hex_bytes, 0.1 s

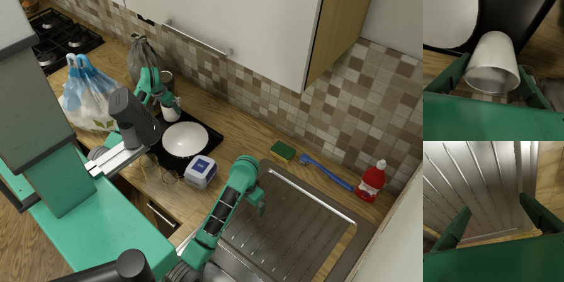R 87 1155 670, 10 99 10, -70 0 71, 104. L -238 1169 1193, 21 95 25, -76 0 65, 92. Base. Camera 1236, -3 76 64, 100 4 0

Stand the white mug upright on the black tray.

80080080080080080000080080080080080080004C800800800
